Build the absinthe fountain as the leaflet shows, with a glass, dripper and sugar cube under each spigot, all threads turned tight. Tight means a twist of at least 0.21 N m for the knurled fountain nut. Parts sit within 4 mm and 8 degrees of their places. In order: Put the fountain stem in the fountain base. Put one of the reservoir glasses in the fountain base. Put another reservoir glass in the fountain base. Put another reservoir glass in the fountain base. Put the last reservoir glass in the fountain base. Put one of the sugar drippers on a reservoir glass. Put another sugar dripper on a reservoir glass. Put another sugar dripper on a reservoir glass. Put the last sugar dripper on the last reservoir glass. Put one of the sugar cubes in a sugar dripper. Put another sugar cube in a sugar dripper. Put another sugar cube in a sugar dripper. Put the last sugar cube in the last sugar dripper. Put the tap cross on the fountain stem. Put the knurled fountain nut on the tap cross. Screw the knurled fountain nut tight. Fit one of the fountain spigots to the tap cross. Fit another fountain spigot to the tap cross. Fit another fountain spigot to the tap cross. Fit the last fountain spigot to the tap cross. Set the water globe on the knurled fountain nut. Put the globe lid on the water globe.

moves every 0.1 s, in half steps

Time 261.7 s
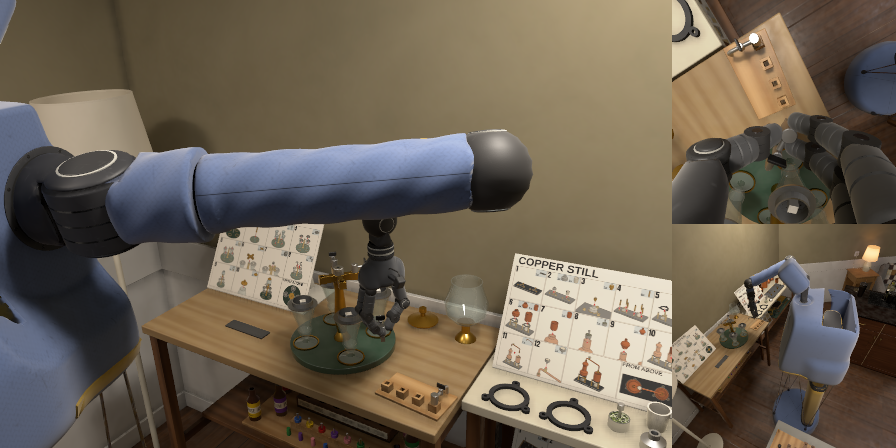C520 R520671544501600501408501460003t500487676i515513677m485512678e550552445

R423420563498428500500
R423428575498422500500
R427440585498416500500e486458610
R428448593498414502500e480456613
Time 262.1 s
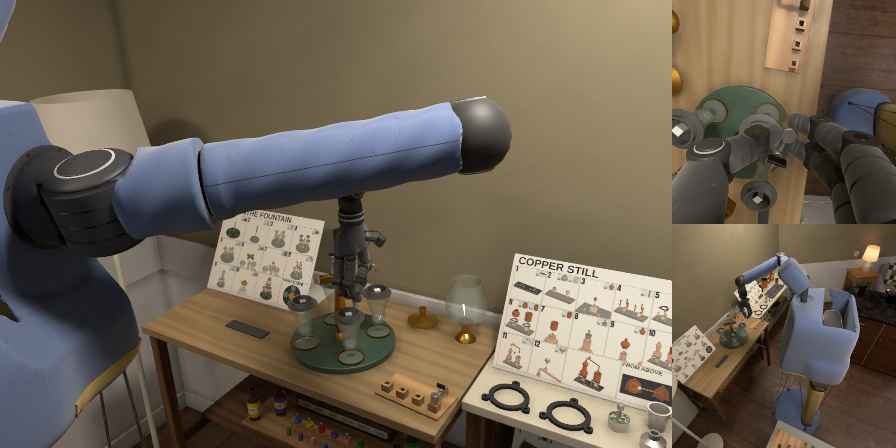C520 R503655562501600500452500412003t500487676i515513677m485512678e549544466

R431458597498412502500e474462614
R431464600500410500500e468464615
R437474599502414500500e459444610
R443480599502416502500e453446607
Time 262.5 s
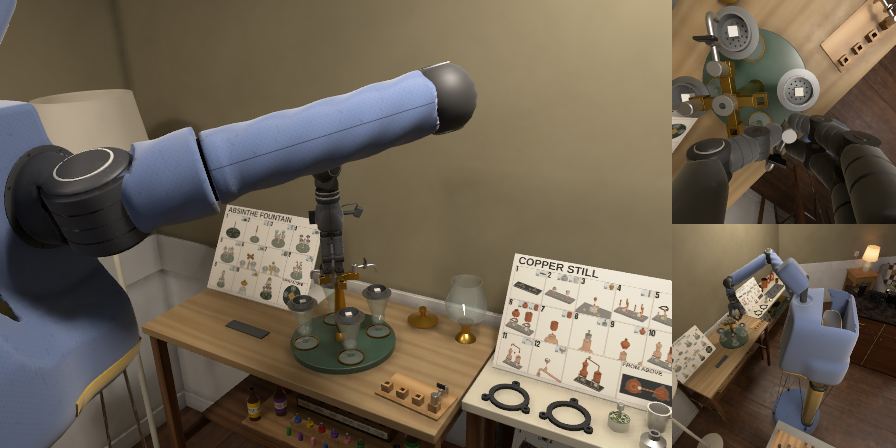C520 R489649584500600500516500401003t500487676i515513677m485512678e541533492

R452484589500426500500
R459492574500438500500
R470498554502454502500
R482504535502470502500
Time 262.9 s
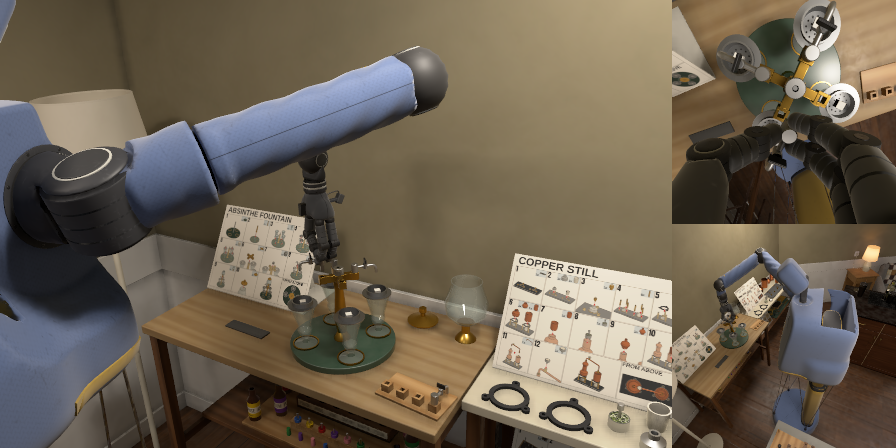C520 R482649599500600499554499416003t500487676i515513677m485512678e533528509

R492504513502486500500
R494500503
R496496499502500500500
hold
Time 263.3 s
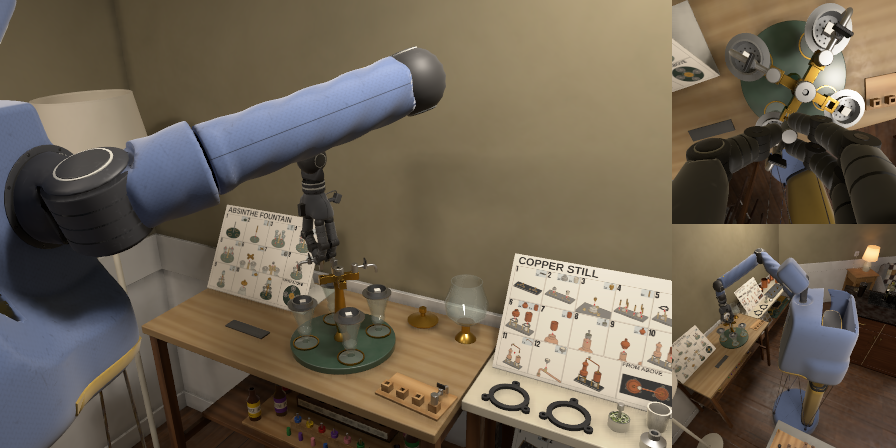C520 R481649600500600500558500419003t500487676i515513677m485512678e532528511

hold
R498498498
hold
R499498496
hold
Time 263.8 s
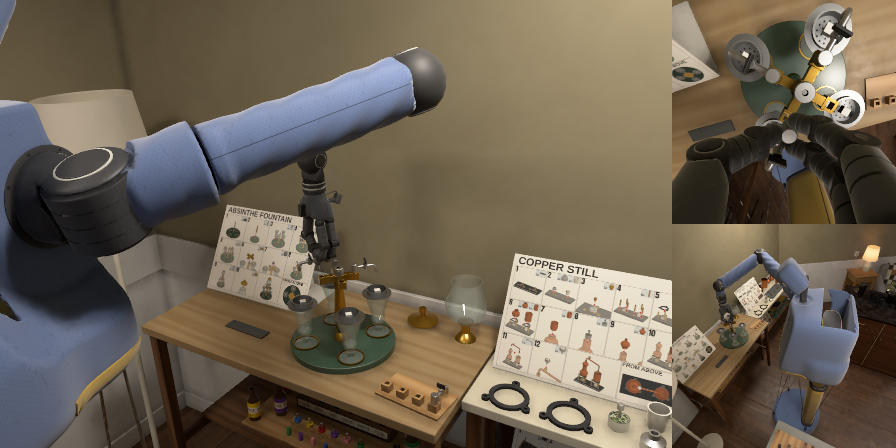C520 R482649600500600500558500418003t500487676i515513677m485512678e532528511

hold
hold
R498510498500502500500
R500524498500506500500
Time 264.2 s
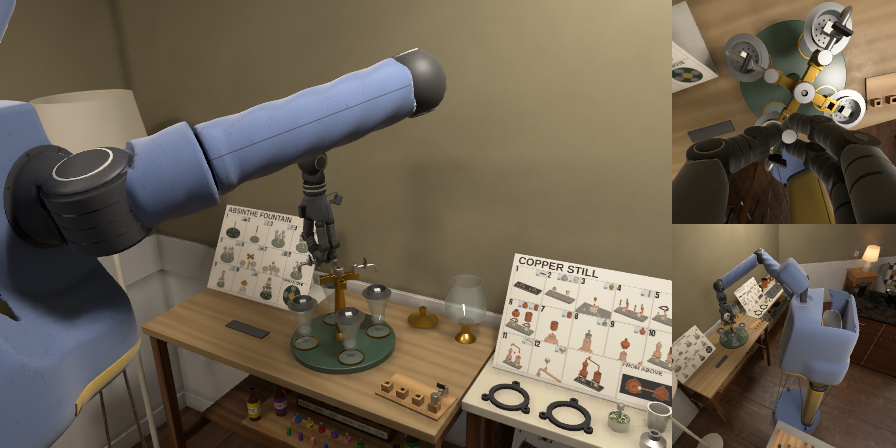C520 R482650600500600500557500418003t500487676i515513677m485512678e533529511

R499526496
R498516498t500512495i500489496
R498506498
hold
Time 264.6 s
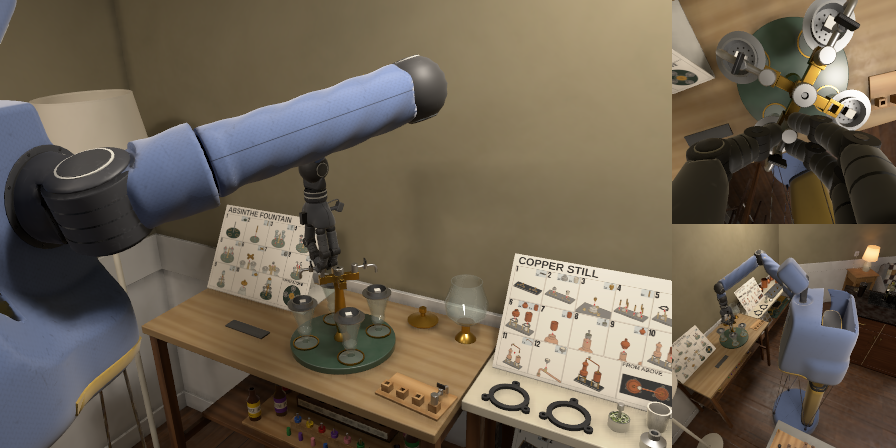C520 R482655600500600500556500417003t500487676i515513678m485512678e533531511

hold
hold
hold
R498510498
R498520498
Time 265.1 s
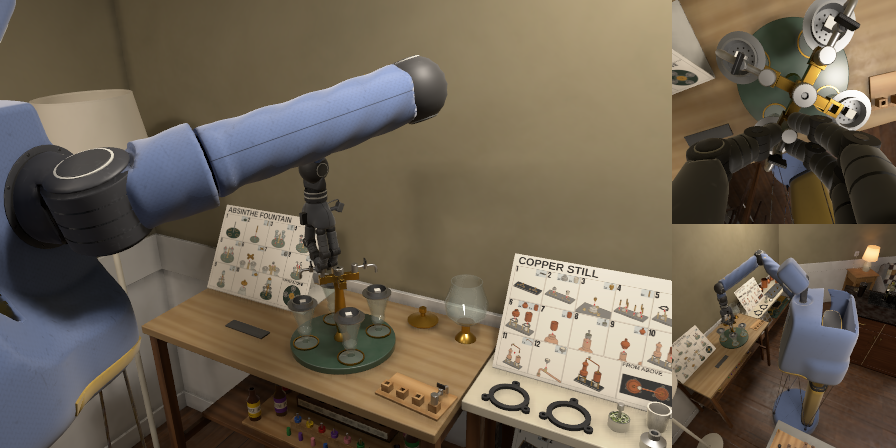C520 R482656600500600500556500417003t500487676i515513678m485512678e533532511

R498516498
hold
hold
Rt500509496i500492496m500493497
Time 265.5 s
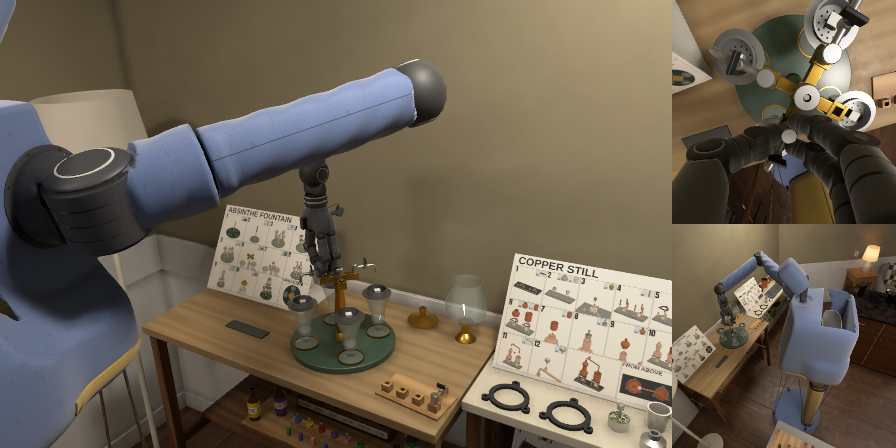C520 R482658600500600500556500417002t500487676i515513678m485512677e533533512

Rt500503499i500497499m500498499
Rt500499500i500501500m500501500
Rt500498500i500502500m500502500
Rt500497500i500504500m500504500
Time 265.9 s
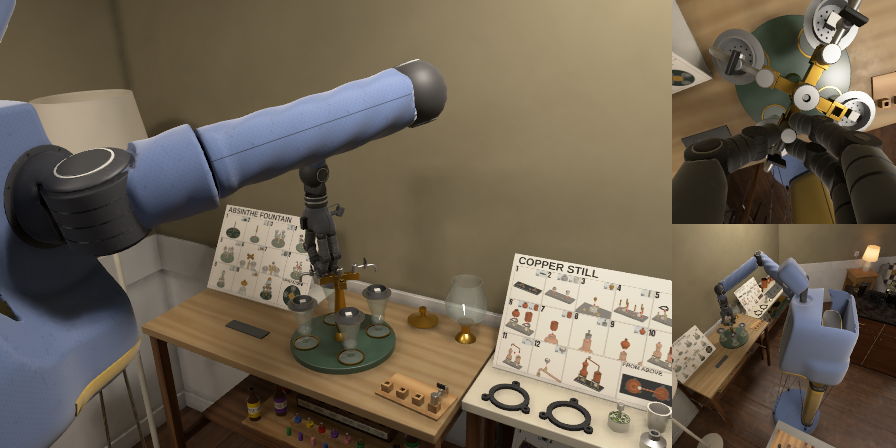C520 R482658600500600500556500417007t500485676i515515678m485513677e533533512

Rt500496500i500504500m500505500
Rt500495500i500505500m500506500
Rt500495500i500503500
Rt500497500
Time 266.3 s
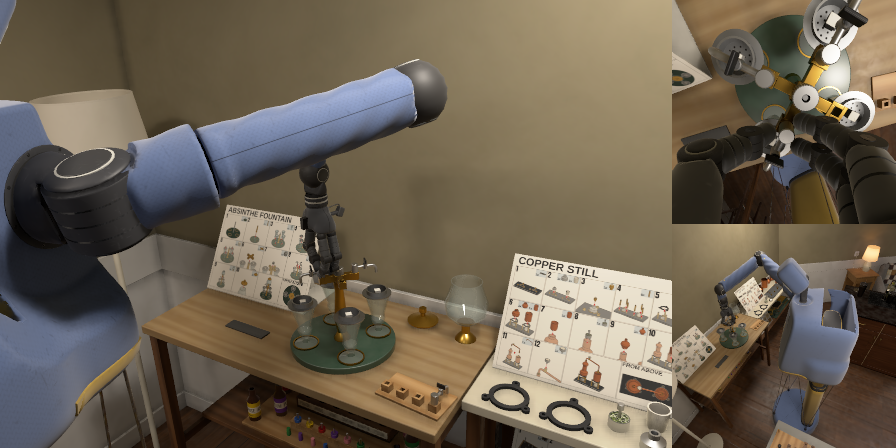C520 R482658600500600500556500417017t500479676i515519678m485519678e533533512

Rt500499500
R496492499e496492503
R496472499e498484498
R499450496
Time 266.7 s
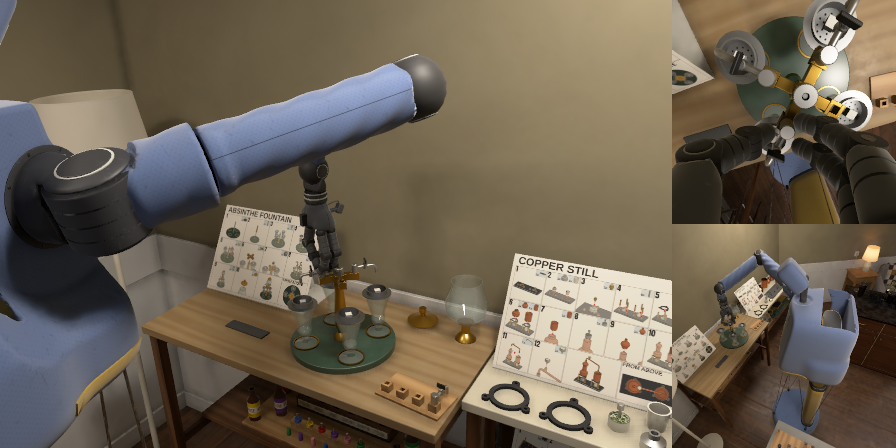C520 R482655600500600500556500417018t500479676i515519678m485519678e533531512

R516454475500502500500
R535472452500504500500
R555500428500504500500
R571520413498504500500e541520406
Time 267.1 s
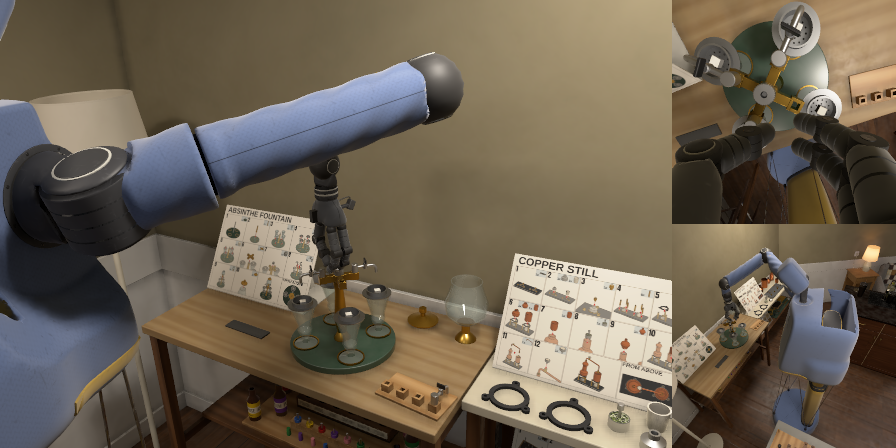C520 R492651588500600500554500416018t500479676i515519678m485519678e538530499

R576530406498504500500e542526396
R576532406500504500500e537530393
R574534407500506498500e533534393
R574534407500506498500e529536390
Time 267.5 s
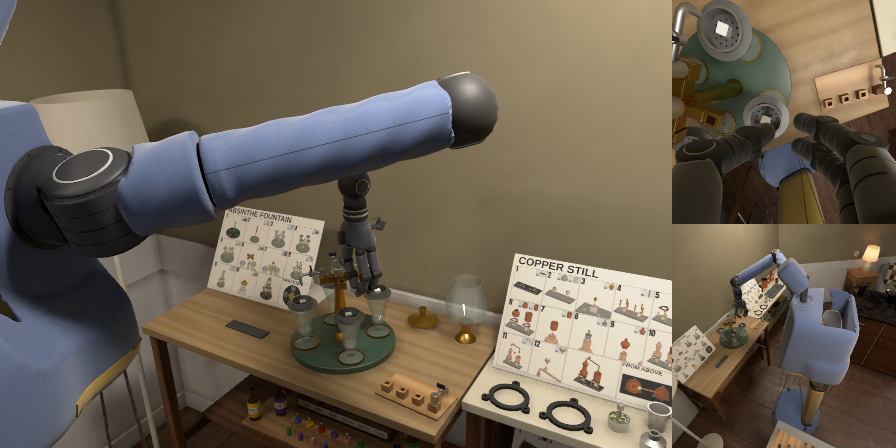C520 R507658571500600501551501414018t500479676i515519678m485519678e546536476

R572536407498504500500e523538393
R574538407498504500500e517538394
R574540409500504498500e511538397
R574544409500506498500e507540395
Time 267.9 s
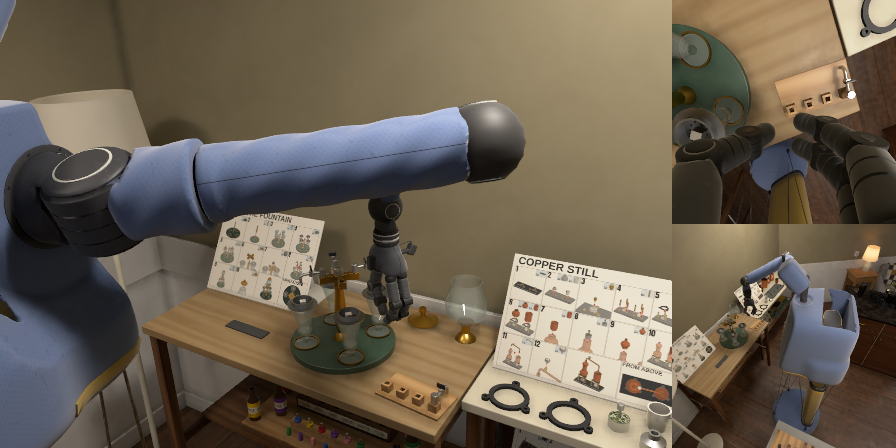C520 R525668548500600500548500412018t500479676i515519678m485520678e550544452

R572550409500506498500e502538402
R569554414500506498500
R562560421500504500500
R555570428500504500500
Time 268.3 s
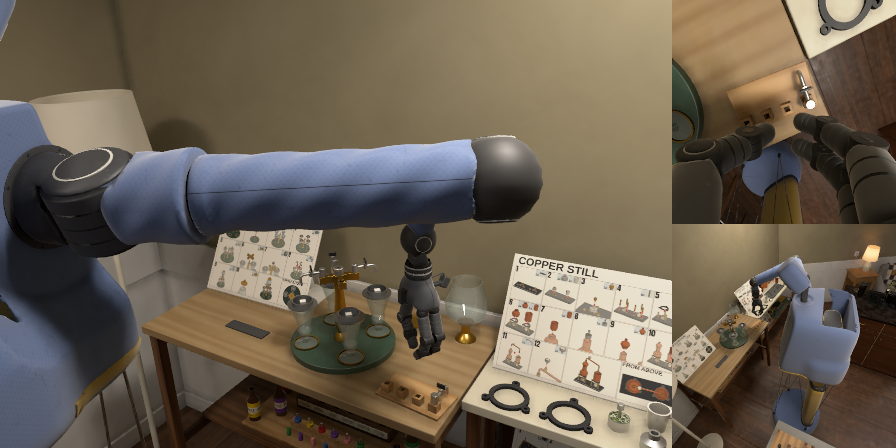C520 R540681530499600500544500410018t500479676i515519678m485520678e549552433

R540572447500504498500
R527568465500504498500
R514554484502504498500
R503540491
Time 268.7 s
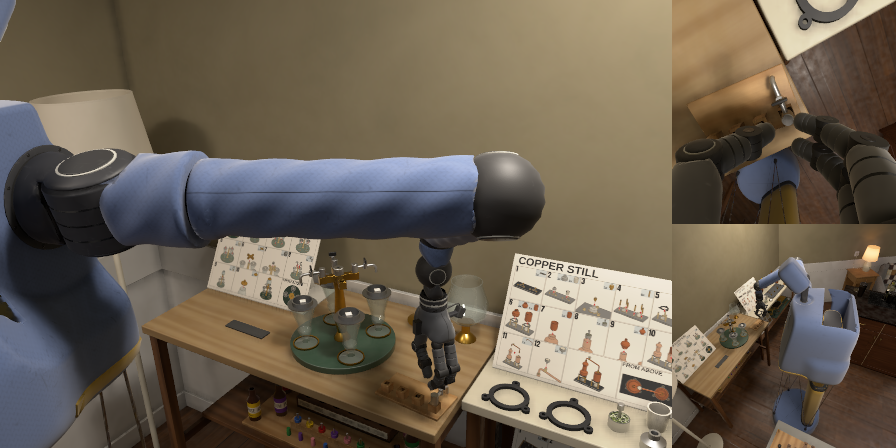C520 R546695524500600500542500409018t500479676i515519678m485520678e549556429

R497520496
hold
hold
hold
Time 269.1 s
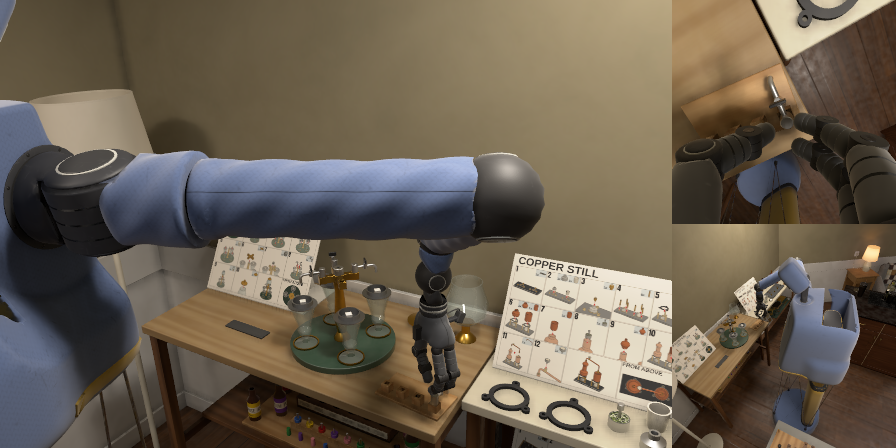C520 R546697524500600500542500409018t500479676i515519678m485520678e549557429

hold
hold
R496496501e501506504
Re501508504
R496496501
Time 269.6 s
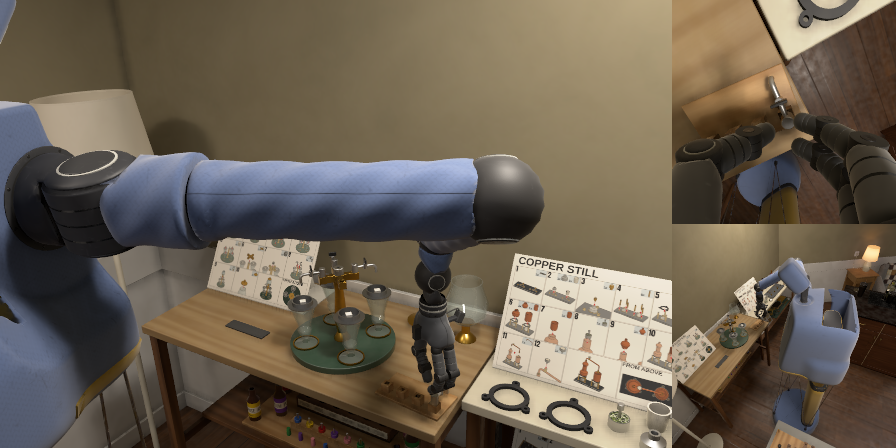C520 R546697524500600500542500409018t500479676i515519678m485520678e549558429

R496496501500500500500
hold
R498496498
R500508498t500501500i500499500
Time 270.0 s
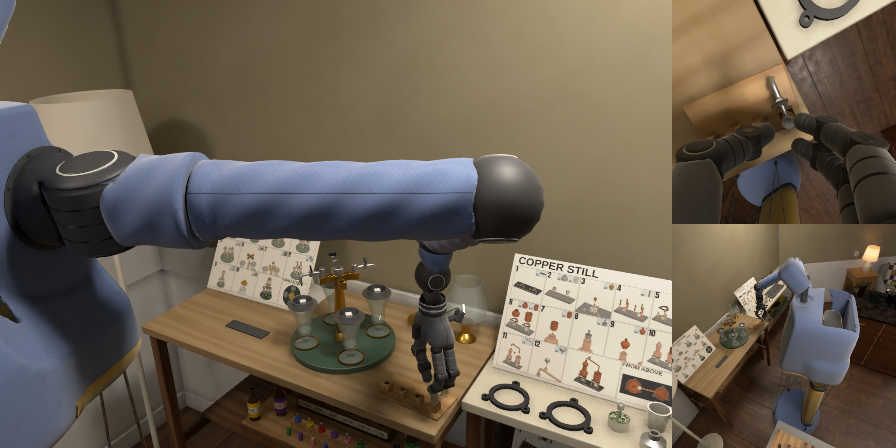C520 R546697524500600500542500409018t500479676i515519678m485520678e549557429

R500528498500498500500t500505498i500497499m500497499
R500540498t500502500i500499500m500499500
R500534500t500505498i500496499m500496499
R498522498t500508497i500494498m500494498
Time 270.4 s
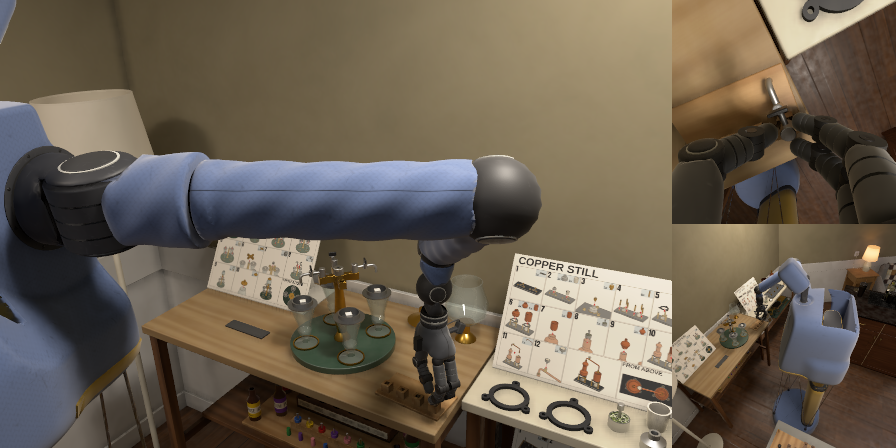C520 R546705524500600500543500410012t500483675i515517677m485517677e549559433

Rt500498501i500501501m500501501
hold
Rt500493503i500504502
Rt500497501
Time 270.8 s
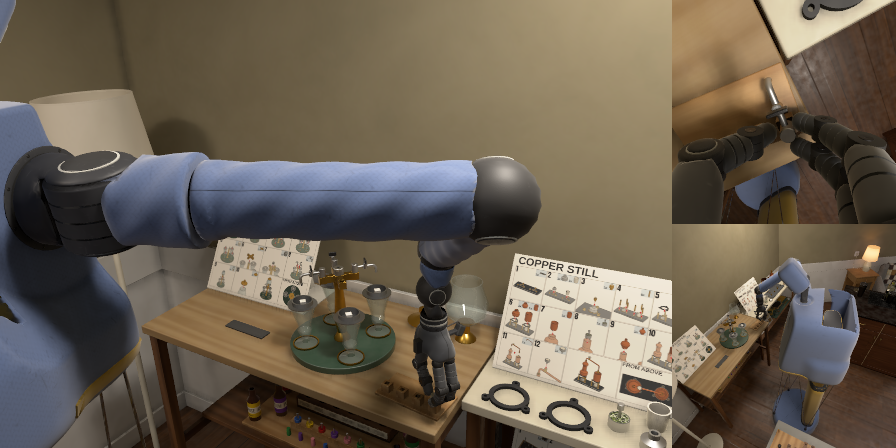C520 R546706524500600500543500410016t500480677i515518678m485518678e550559433

R498496502t500504500i500495500m500495500
R499496504m500495500
R499496504t500505500i500494500m500495500
Rt500505500i500494500m500499500
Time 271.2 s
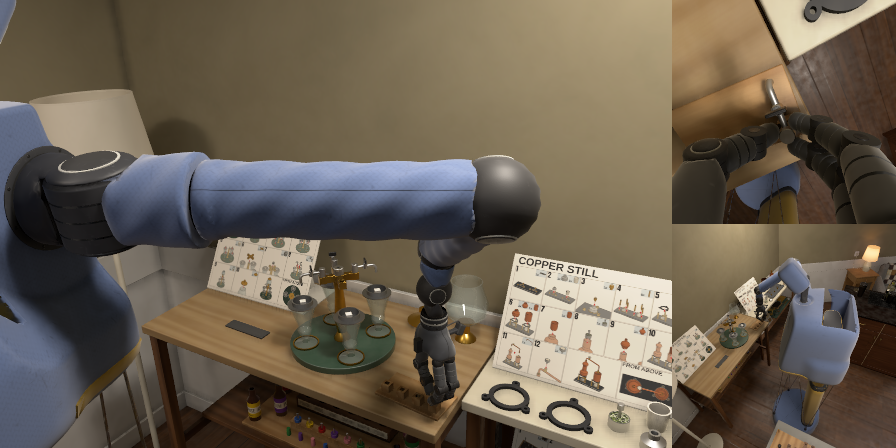C520 R546706525500600500543500409008t500484677i515514679m485515678e550559434

Rt500499500i500498500
Rt500505498i500496498m500495498
Rt500509496i500493497m500491497
Rt500510496i500493497m500491497
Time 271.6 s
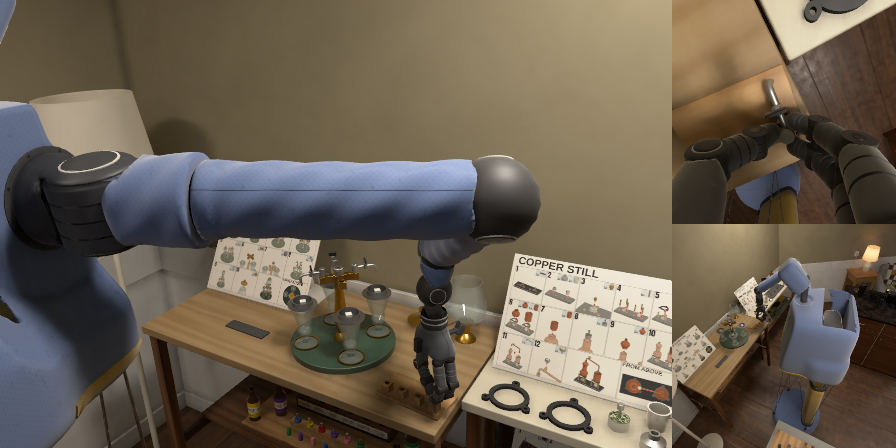C520 R547706525500600500543500409005t500486676i515512678m485514678e550559434

Rt500510496i500493497m500491497
hold
hold
hold
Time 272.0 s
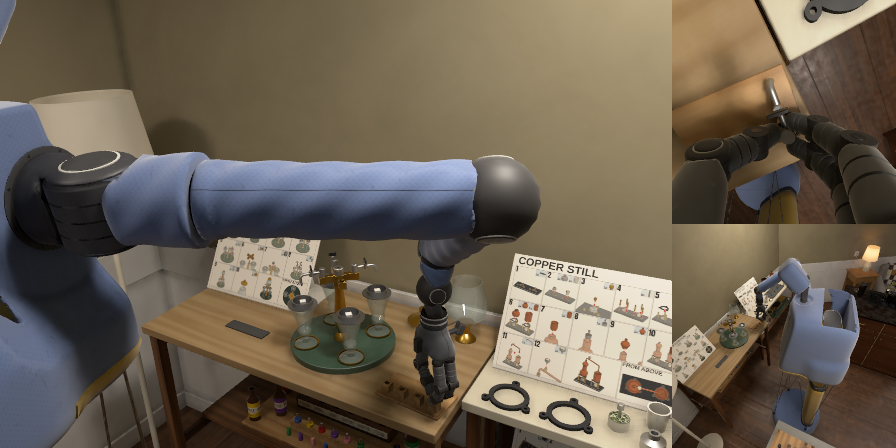C520 R546706525500600500543500410004t500486676i515511678m485514678e550559434

R498484498
R498466498
R492450503500508500500
R484446511500522500500
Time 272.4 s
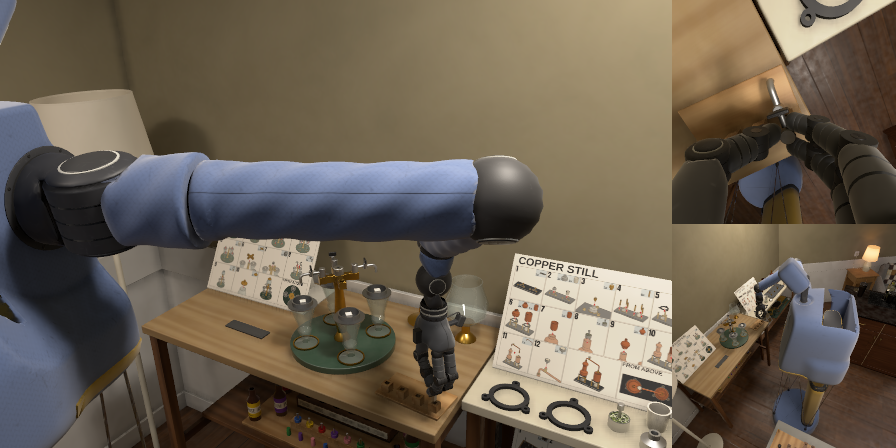C520 R546699525500600500539500408004t500486676i515511678m485514678e549558431

R468444528500540500500t500510496m500490496
R453440544498558500500t500511495i500493497m500489496
R440438556498568500500t500513494i500491496m500487495
R435438561498572498500
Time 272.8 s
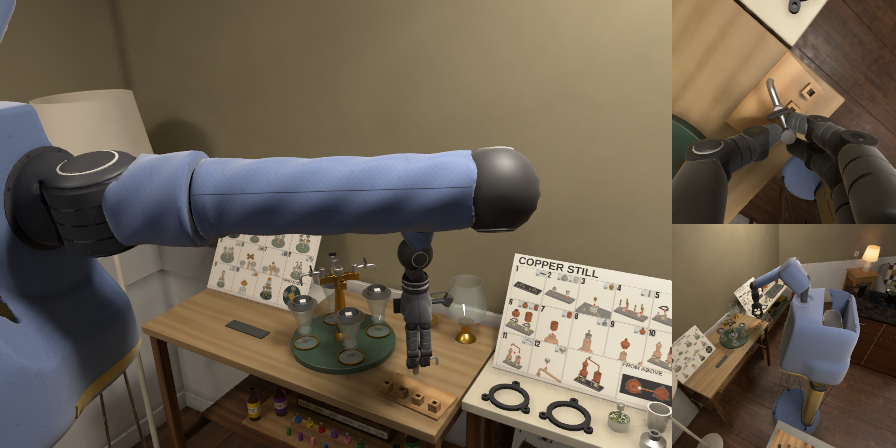C520 R536687535500600500496500400003t500487676i515511677m485514678e550556436

R433438560498574500500
R433438560500576500500
R435440559500574500500e500480563
R433440560500574500500e498474571
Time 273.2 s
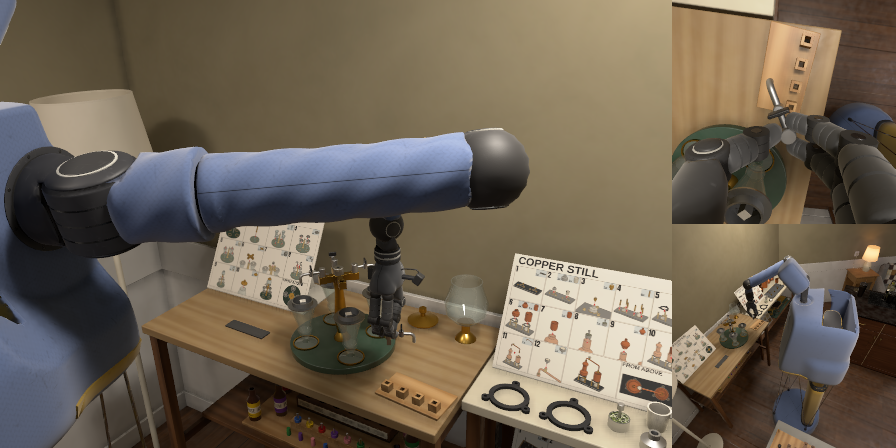C520 R522674548501600501444501417003t500487676i515510677m485514678e550552448

R435440559500574500500e494476574
R433440562498574500500
R431440562498576502500
R429438564500578500500
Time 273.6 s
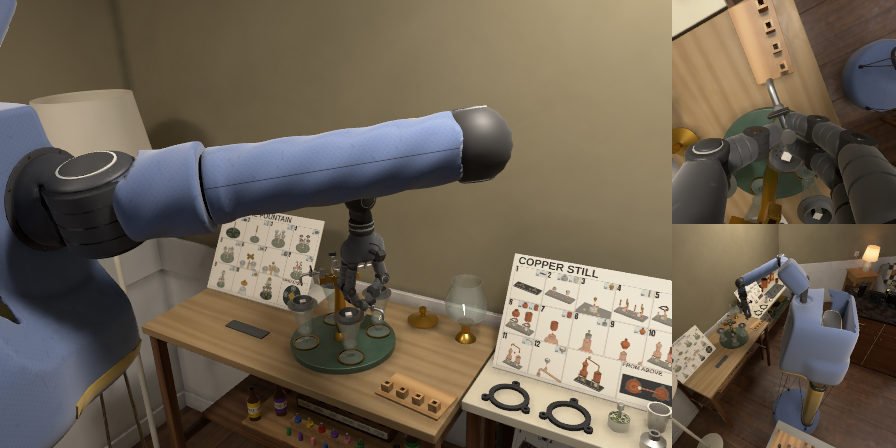C520 R508662562500600500408500460003t500487676i515510677m485514678e549547465

R431440562500576500500e486472575
R431440562500574500500e482466578
R440448554500564500500e479454570
R450458543500554500500e477442558
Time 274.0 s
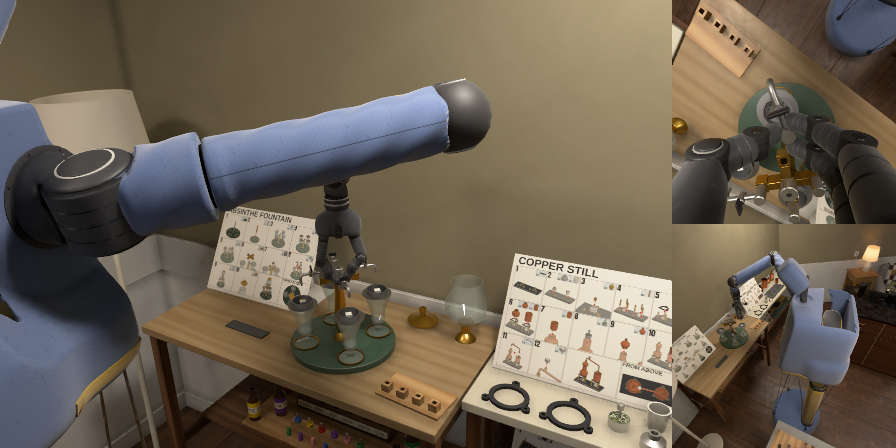C520 R495651575501600500400501510003t500487676i515510677m485514678e545539482

R466474530500538500500e480446540
R478488516500522502500e485462523
R489494506500510502500e493482509
Rt500512495i500492497
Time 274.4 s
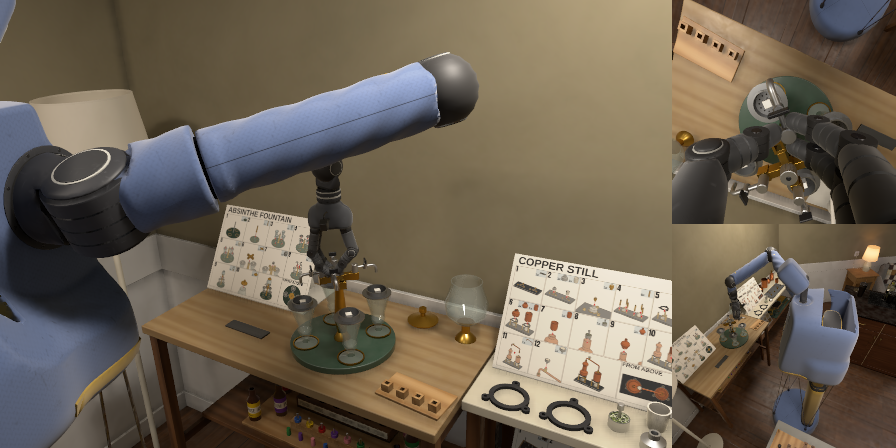C520 R491648578500600500403500525003t500487676i515510677m485514678e542529488

R498498498t500508497i500495498m500490496
hold
R499498506
R506500525502496500500
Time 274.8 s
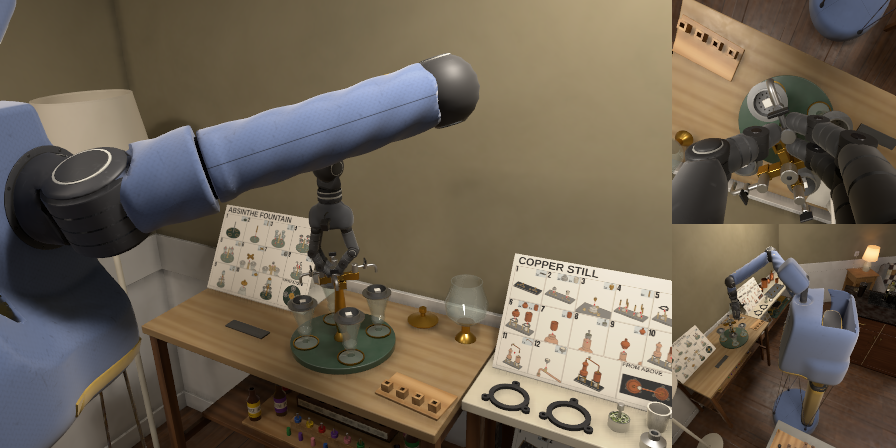C520 R492649579500600500403500524003t500486676i515511677m485514678e542530489

R515502540502494500500
R520506547500494500500
R517510542500496498500
R508516525
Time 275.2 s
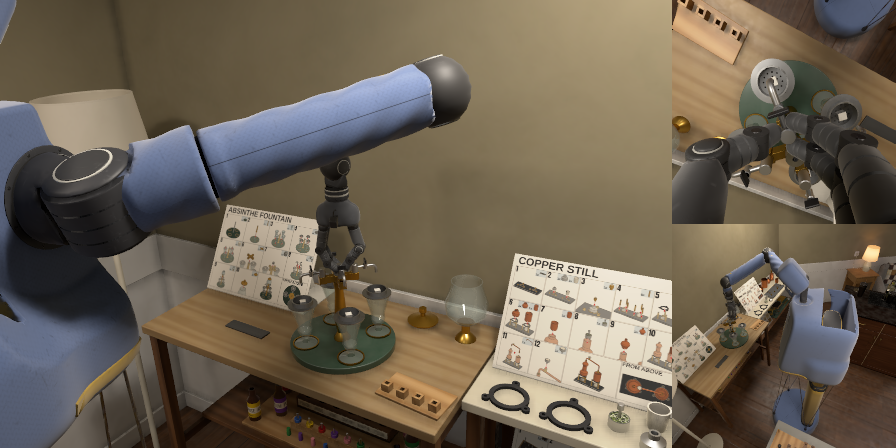C520 R496651589500600500402500520003t500486676i515511677m485514678e540531495

R501516508502498500500t500510496i500494498m500488495e497506509
R500512500t500511496e500508502
R498508498t500509496i500495498m500489495e502510500
Rt500508497m500490496
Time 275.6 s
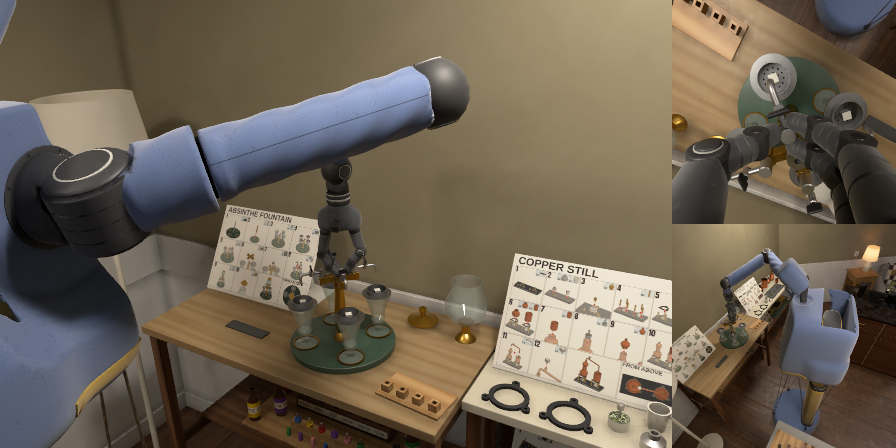C520 R497654589500600501402500520003t500487676i515511677m485513678e540531496

Rt500509496i500494498m500489496
Rt500511495m500488495
Rt500513495i500492497m500487495
hold
